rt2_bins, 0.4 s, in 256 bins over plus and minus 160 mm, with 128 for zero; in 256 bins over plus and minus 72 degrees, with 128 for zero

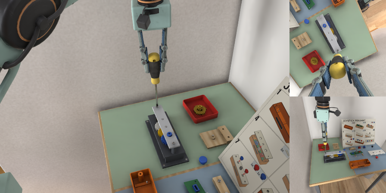R 510 346 247, 0 0 -100, -98 20 0, 31. Base. Camera 362 -263 652, 14 76 -64, 97 -24 -7

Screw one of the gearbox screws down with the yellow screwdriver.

0 128 130 128 128 129 46 209 128 128 128
